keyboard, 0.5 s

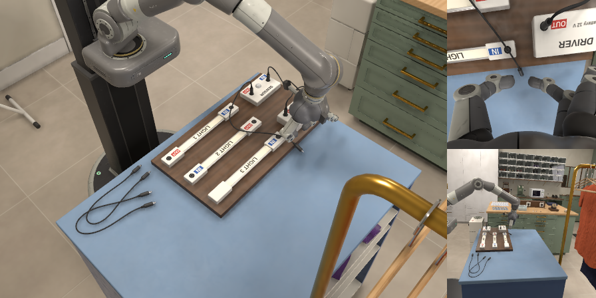R 195 1046 914, -10 99 13, 79 0 61, 24, tips 0 -25 158, 30 124 158, 0 23 160, -30 122 159. Base. Camera 1988, -3 77 63, 100 3 0

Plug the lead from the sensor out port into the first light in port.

> a3 f50 q1 l1 x1
